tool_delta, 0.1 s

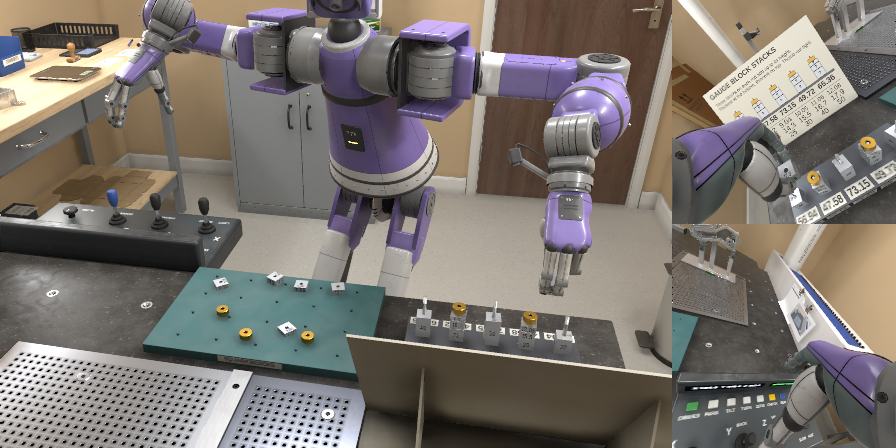R -409 422 1243, 0 100 0, -73 0 -68, 96, tips 15 -12 123, 21 106 124, 4 106 125, -13 107 122. L 322 540 788, 0 100 0, 19 0 98, 19, tips 15 -30 124, 24 -64 125, 6 -64 125, -10 -43 56. Camera 695, -1 48 87, 100 1 0

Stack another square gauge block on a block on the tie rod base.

R500500500 L471498515500500500485t501487496i499508498m500506498r500500500
